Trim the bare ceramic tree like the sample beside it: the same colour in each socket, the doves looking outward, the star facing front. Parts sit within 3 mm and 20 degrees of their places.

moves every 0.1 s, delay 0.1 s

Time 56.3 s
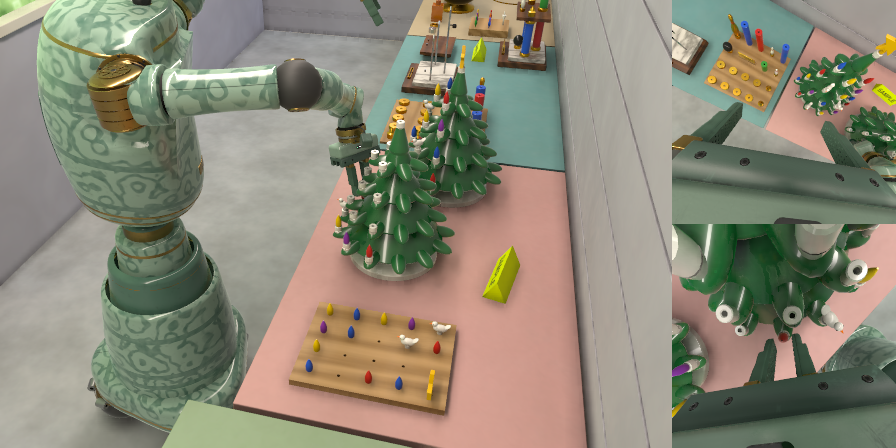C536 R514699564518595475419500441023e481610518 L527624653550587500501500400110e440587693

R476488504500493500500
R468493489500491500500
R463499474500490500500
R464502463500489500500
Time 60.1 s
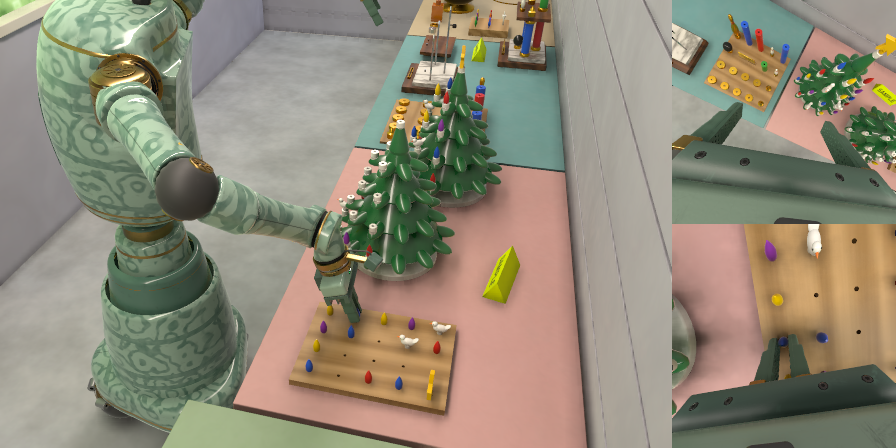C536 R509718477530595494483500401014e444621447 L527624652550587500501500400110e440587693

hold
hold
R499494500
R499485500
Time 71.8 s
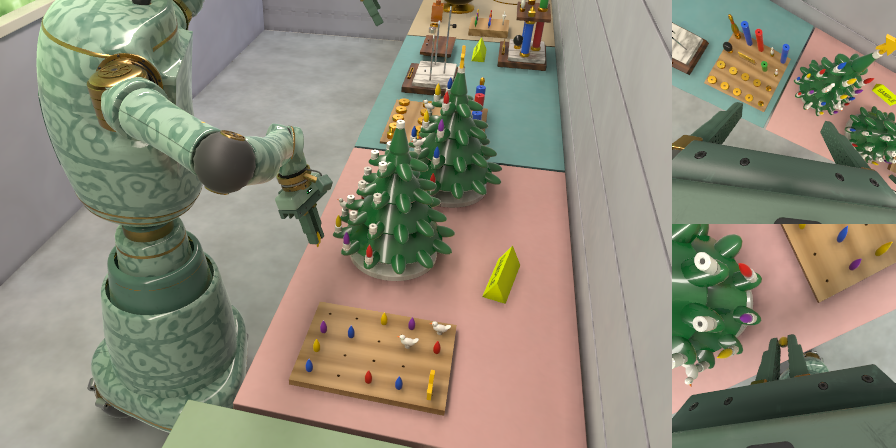C536 R488696518526595483447500415012e464613465 L527624652550587500501500400110e440586692

R501487549500512500500
R508487548501512500500
R515487546501513500500
R521487543500513501500e516484551
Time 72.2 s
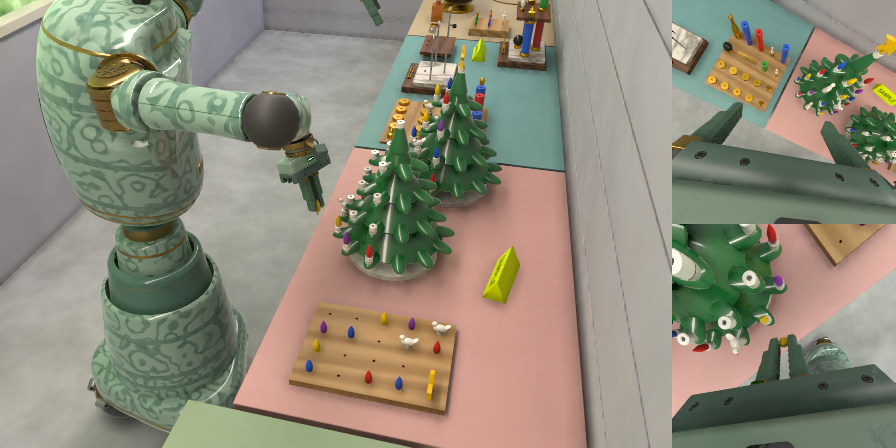C536 R491690540523595478431500427012e477607488 L527624653550587500501500400110e440586692

R526487541500512500500e511484549
R532487537501512500500e506489541
R537487532501512500500e504497537
R541488526501512499500
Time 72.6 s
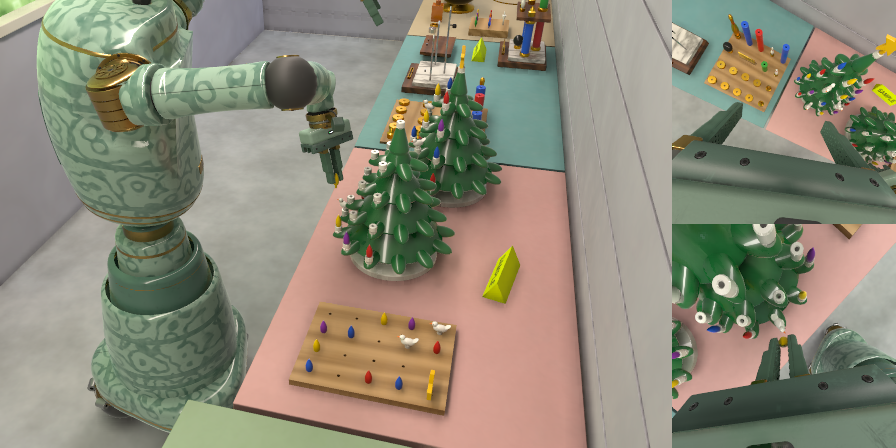C536 R504684557517595474418499442012e480603508 L527623653550587500501500400110e440586692

R544489521500512499500
R544489516500512499500
R540492509500511499500
R531498496500510499500
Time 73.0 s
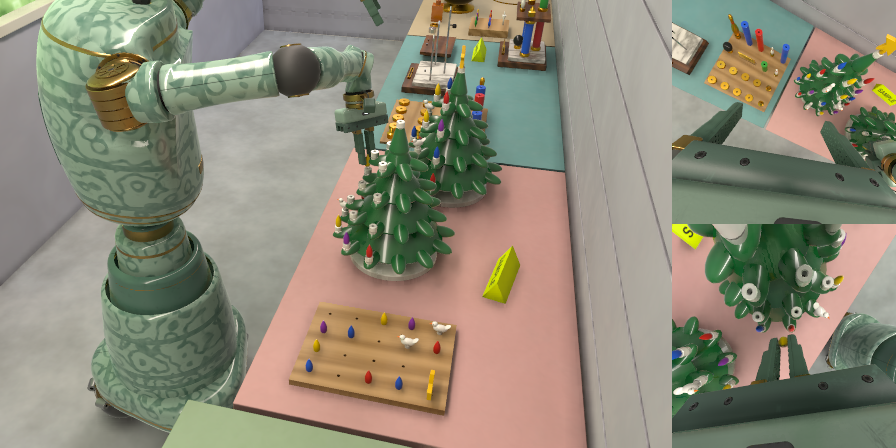C536 R522679566512595472409499458012e480606523 L527624653550587500501500400110e440586692

R521503484500509499500
R512505481
R505505485
R501503492
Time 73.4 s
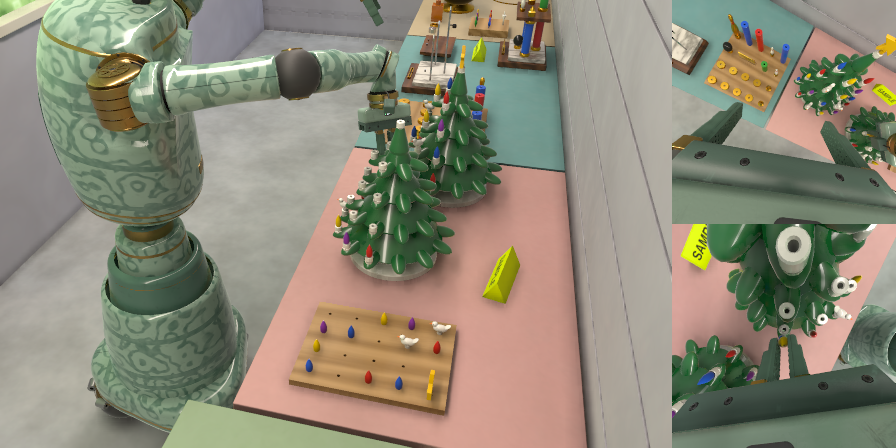C536 R530681561510595471405500468012e481609522 L527624652550587500501500400110e440586692

R500500496
hold
hold
hold
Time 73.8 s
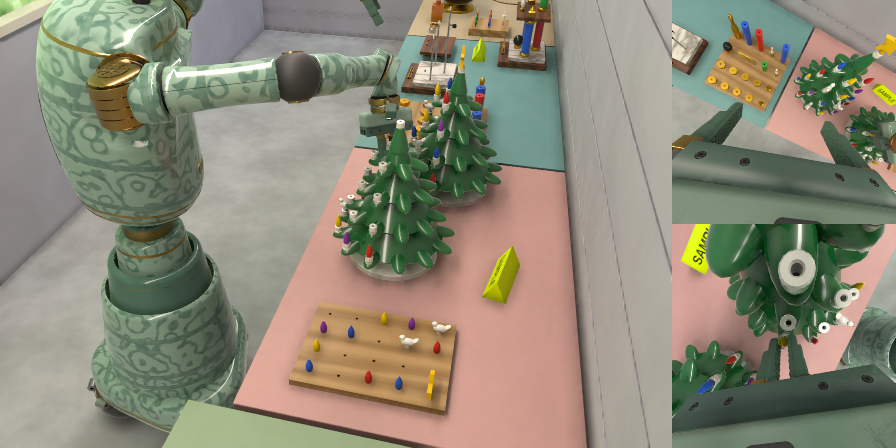C536 R530681560510595471405500468012e481609521 L527624653550587500501500400110e440586693

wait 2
R499501500
R500503501
R500504500
R500505499
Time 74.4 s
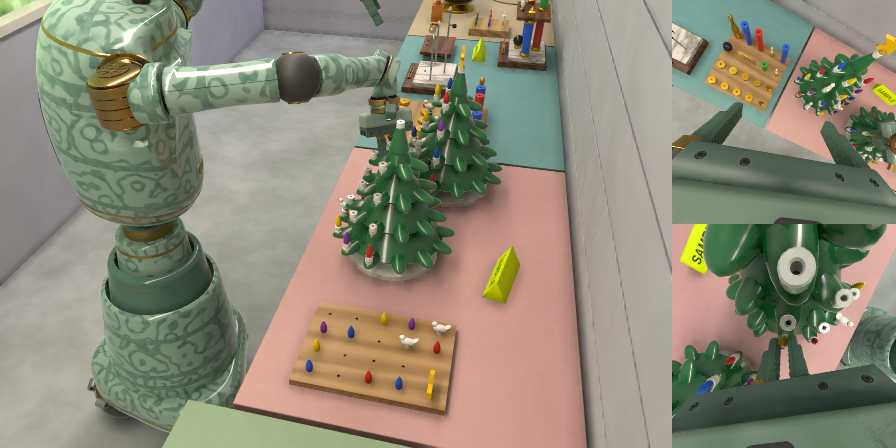C536 R530682560510595470405500468012e481610522 L527624653550587500501500400110e440586692

R500505498
R499505499
R499505500
R499505500
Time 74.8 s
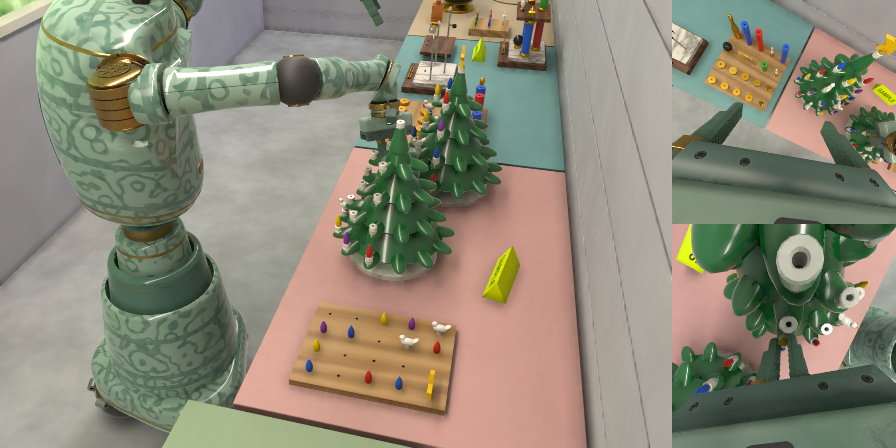C536 R530684559510595471405500468012e481611521 L527624652550587500501500400110e440586692

R500503500
R500501500
hold
hold
R499500500500500500511
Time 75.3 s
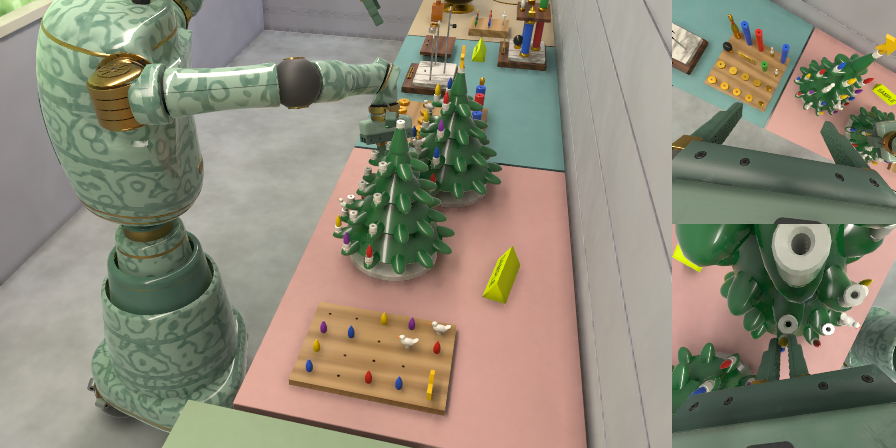C536 R530686559510595470405500468012e481612522 L527624652550587500501500400110e440586692

hold
hold
R500499500
R500498501
R498495505
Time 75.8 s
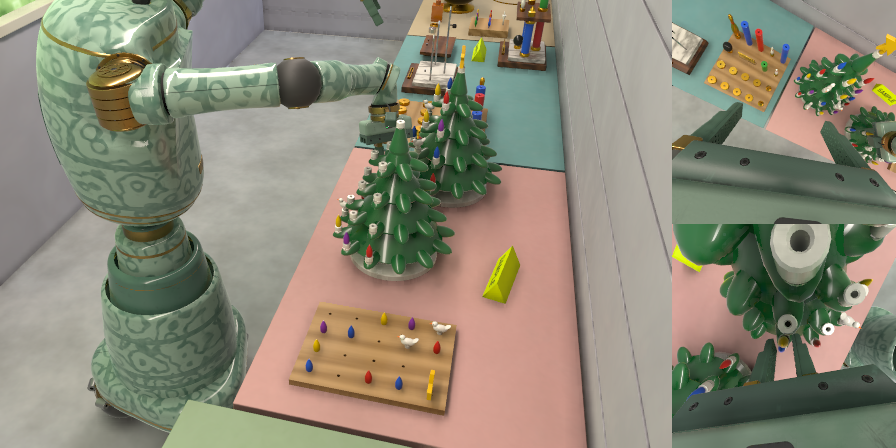C536 R530686560510595470405500468023e481612522 L527624653550587500501500400110e440586692

R496492510
R490489515500498500500
R482489515500495500500
R470495505500493500500
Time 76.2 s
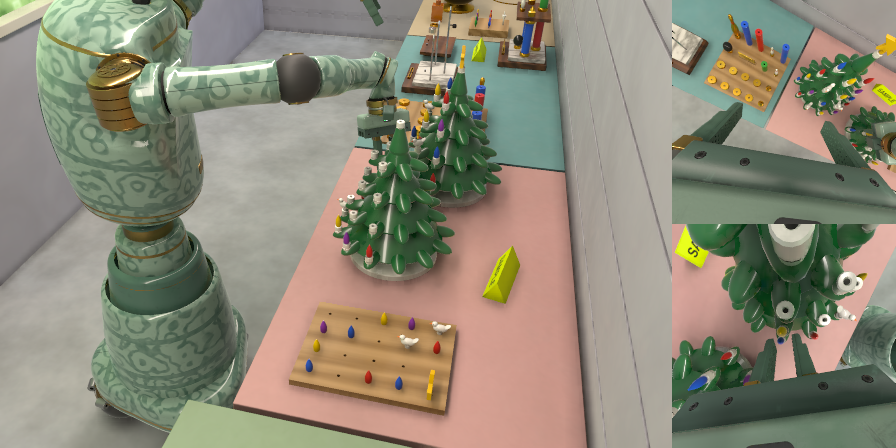C536 R527682565511595471406500465023e481608524 L527624653550587500501500400110e440586692

R460502493500492500500
R455507483500492500500
R454508476500492501500e496475471
R457509469500492501500e493468476
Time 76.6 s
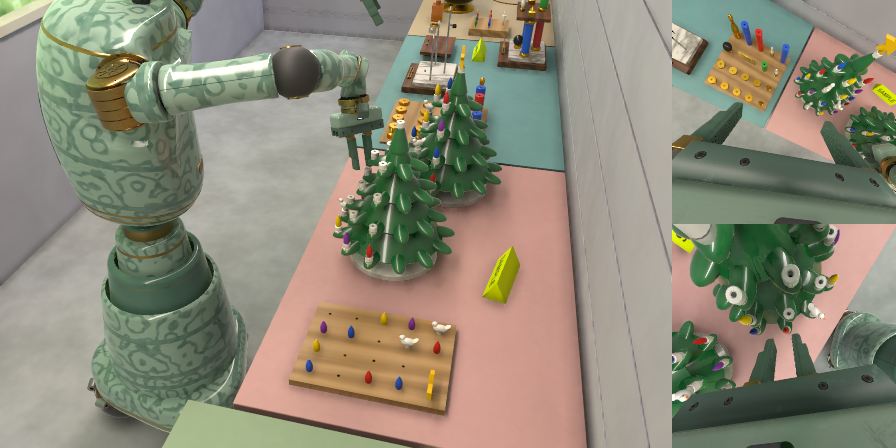C536 R510684561515595472411501454023e480600512 L527624652550587500501500400110e440586693

R461509463500492501500e491469476
R467509458500492501500e491478471
R474509454500492501500e491490462
R482509451500492501500e490500455
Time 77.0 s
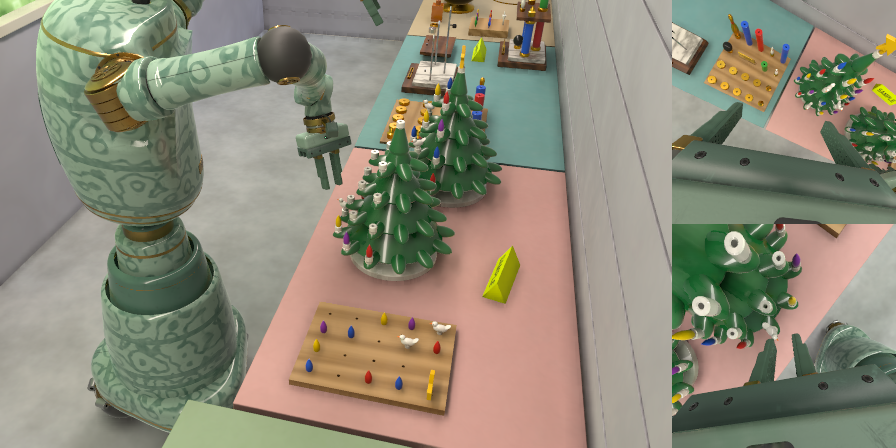C536 R495687545518595475418501443023e476591498 L527624653550587500501500400110e440586693

R489509450500491501500e487506449
R496509449500491501500e481522438
R503509450500492500503e474534432
R510509451500492499500e468538439
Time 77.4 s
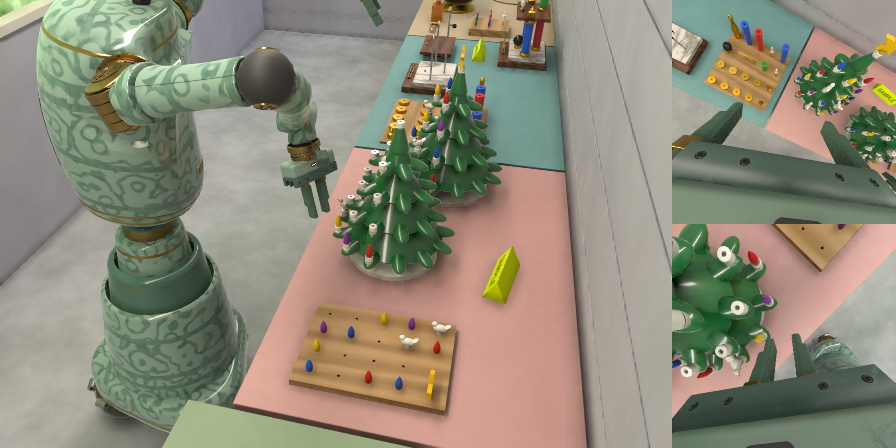C536 R491691523520595478426500432023e468600472 L527624653550587500501500400110e440586693

R517509452499492499500e466535450
R524509454499492500500e469524463
R530509458499492500500
R534508462500491499500
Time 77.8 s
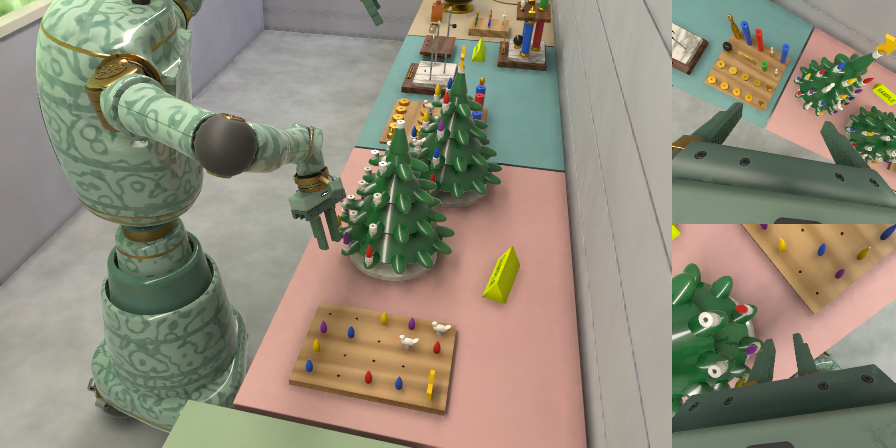C536 R500696502523595480435500424026e455611455 L527623652550587500501500400110e440586693

R537509465500491499500
R539509467500492500500
R541508468500492500500
R541508469500491499500
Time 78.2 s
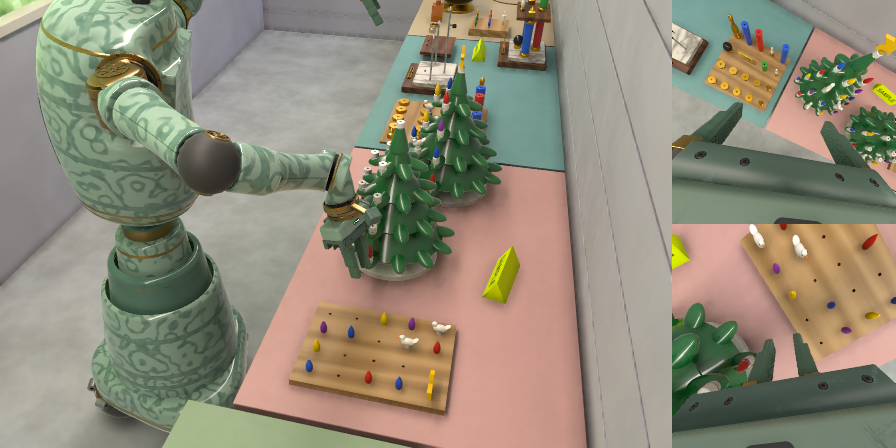C536 R516700485525595483446499416026e453614453 L527624652550587500501500400110e440586693

R540509470500491499500
R536511473500492499500
R530513479500493499500
R518513489
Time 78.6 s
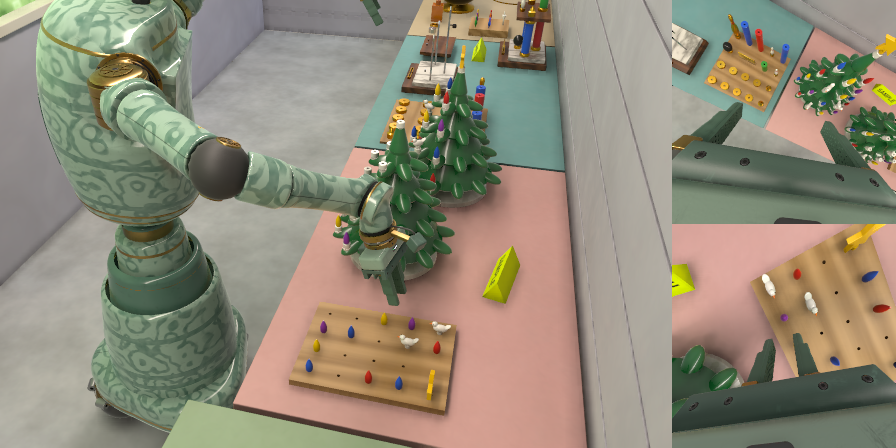C536 R532705472527595486457499410026e457620457 L527624652550587500501500400110e440586692

R508511497
R503506501
hold
hold
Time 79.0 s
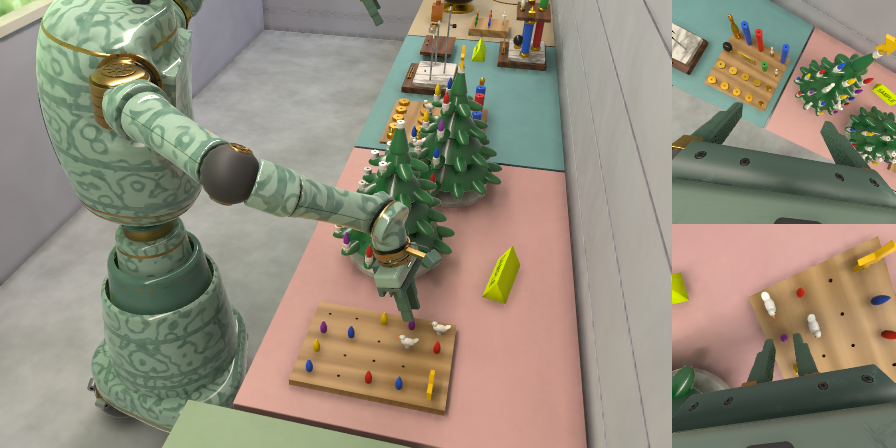C536 R535709470528595487459500409026e458622459 L527624652550587500501500400110e440586692

hold
hold
R500500501
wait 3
R500503500
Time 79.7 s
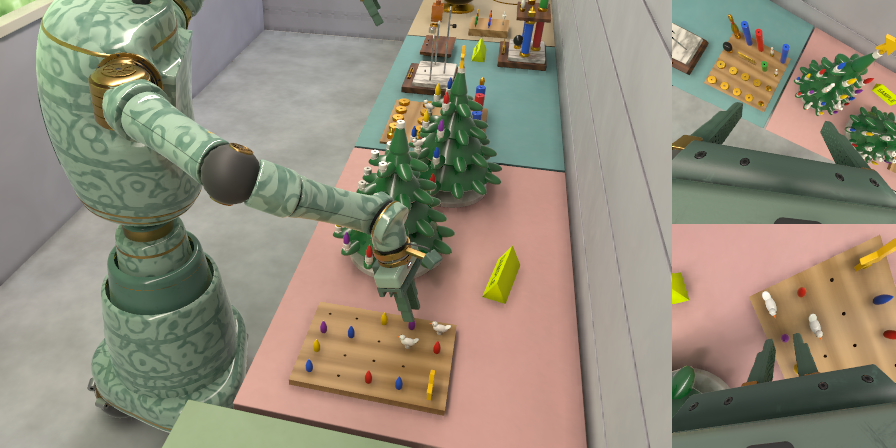C536 R535709470528595487459500409026e459622459 L527624652550587500501500400110e440586692

R500508500500500500497e504501504
R501513500
R501515500
R500513500
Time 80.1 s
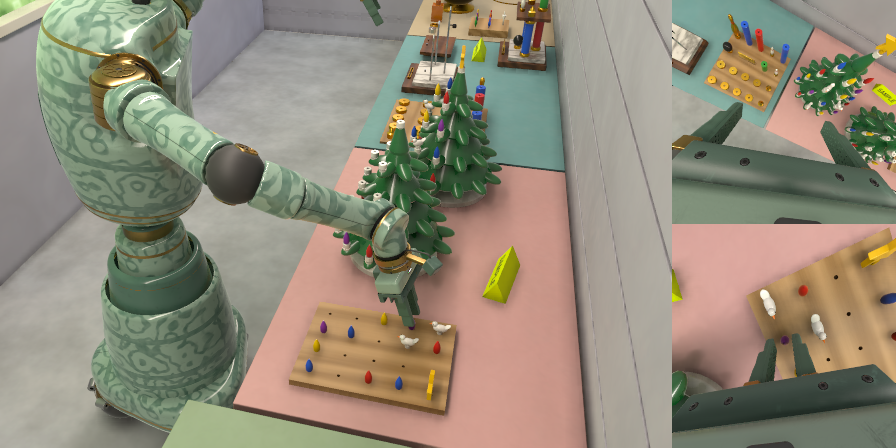C536 R536715470528595487458500409023e460624461 L527624653550587500501500400110e440586693

R499509500500500500491
R499505500
hold
R500500500
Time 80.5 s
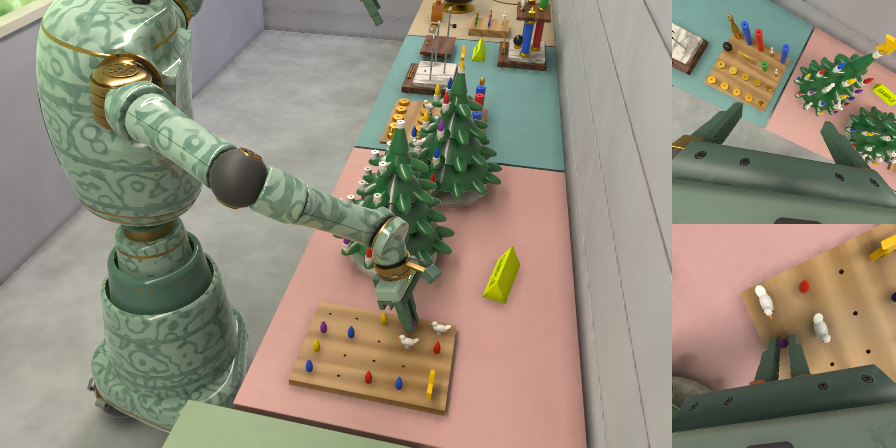C536 R536718470528595487459500409014e461626462 L527624652550587500501500400110e440586692

R500499500500500500492
hold
hold
R500493500
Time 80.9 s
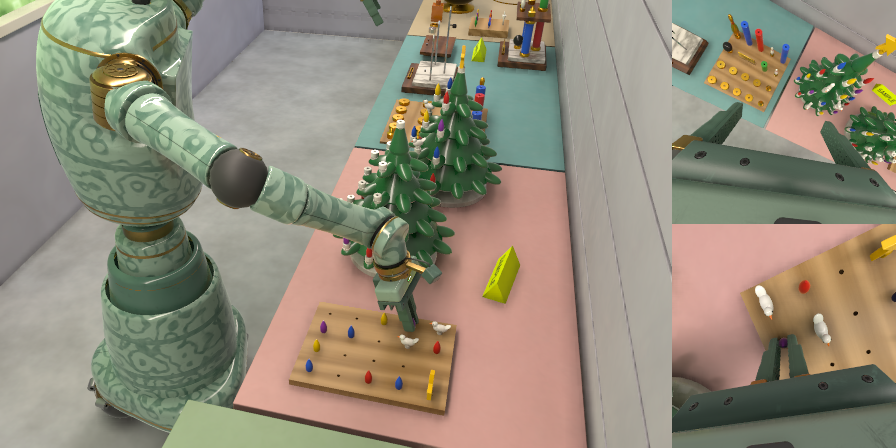C536 R536718470528595487458499409012e461626462 L527624652550587500501500400110e440586692

R499485500
R496475502500501500500
R493469506500502500500
R483472514500504500500
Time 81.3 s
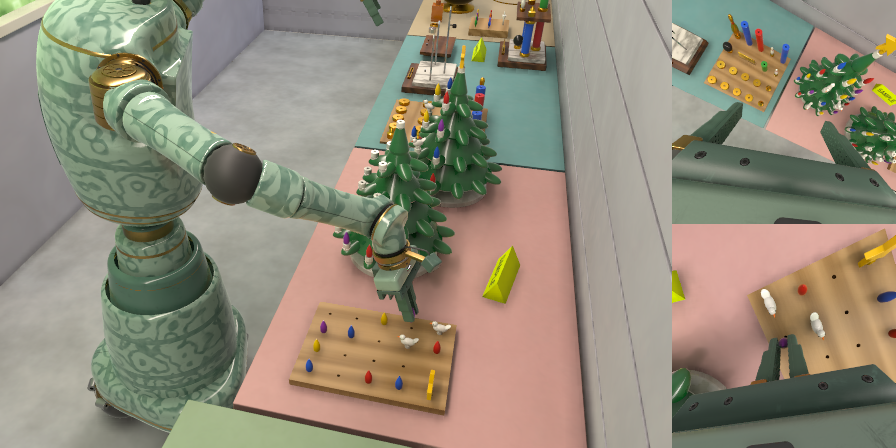C536 R534708471528595486457500410012e458620459 L527624652550587500501500400110e440586692

R472479522500505500500
R465484528500505500500e490485490
R461487532500505500500
R460488533500505501500
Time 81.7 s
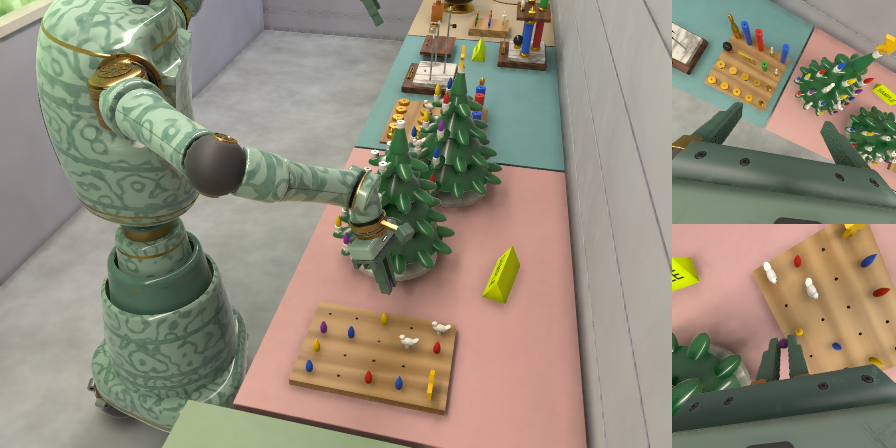C536 R520700483528595484450500413012e453614454 L527624652550587500501500400110e440586693

R461488533500506501500
R461488534501506501500
R463488536501505501500
R466488538500505501500
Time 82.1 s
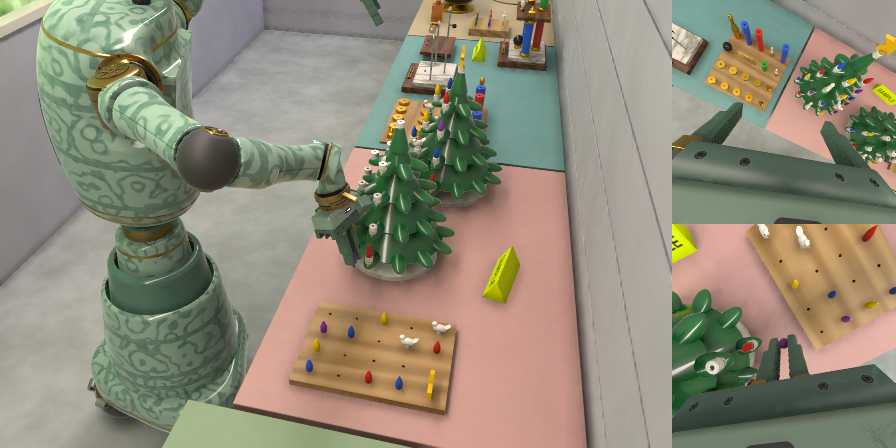C536 R504695498526595483443501418012e453611453 L527624652550587500501500400110e440586692

R470488542500505501500e521487520
R477488545500505501500
R483488547500506501500
R491488549500506500500
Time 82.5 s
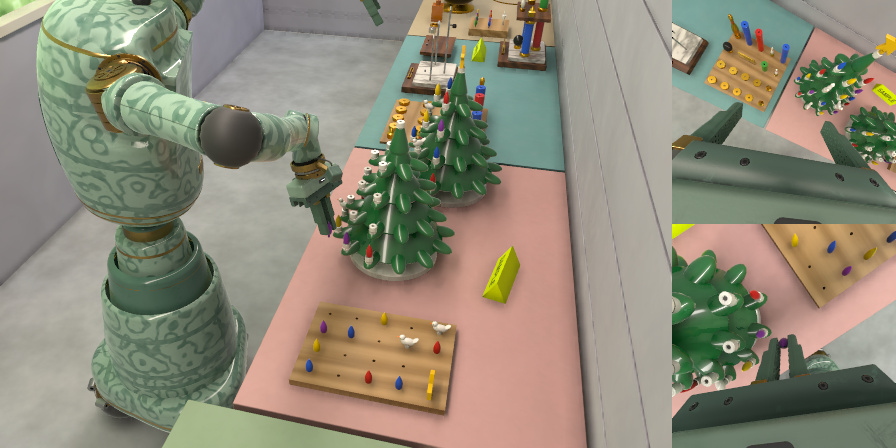C536 R494689517524595480437500423012e464605465 L527624652550587500501500400110e440586692

R497488550500505500500
R504488550500505501500
R511488548500505501500
R518488547501505500500
